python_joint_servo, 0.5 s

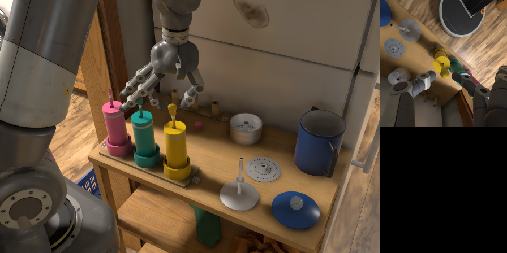R joints 22 24 36 113 -28 59 -130, 520 90 252, -6 6 -100, -69 72 9, 37, tips 0 -31 175, 30 123 159, 0 29 178, -30 123 158. Torso joints 852. Base. Camera -95 -447 823, 61 48 -62, 60 -80 -3
arm.servo_j([0.384, 0.414, 0.633, 1.977, -0.492, 1.033, -2.261])
arm.gripper.move(0.037)
arm.move_thumb(0.000, -0.031, 0.175)
arm.move_index(0.030, 0.123, 0.159)
arm.move_middle(0.000, 0.029, 0.178)
arm.move_ring(-0.030, 0.123, 0.158)
torso.move(0.852)
base.move(0.000, 0.000, 0.000)

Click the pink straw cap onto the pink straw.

arm.servo_j([0.253, 0.559, 0.587, 1.663, -0.593, 1.233, -2.205])
arm.gripper.move(0.038)
arm.move_index(0.030, 0.126, 0.156)
arm.move_middle(0.000, 0.030, 0.177)
arm.move_ring(-0.030, 0.125, 0.157)
